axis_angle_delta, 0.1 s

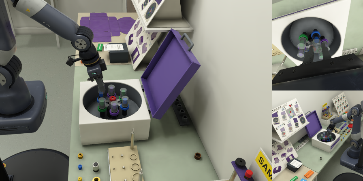R 427 -33 174, 27 2 -96, -5 100 0, 27. Base. Camera 400 -862 792, 16 78 -61, 99 -16 6

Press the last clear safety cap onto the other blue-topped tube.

position: 0.0 0.0 -0.5; gripper: 1.8
base: 0.0 0.0 0.0
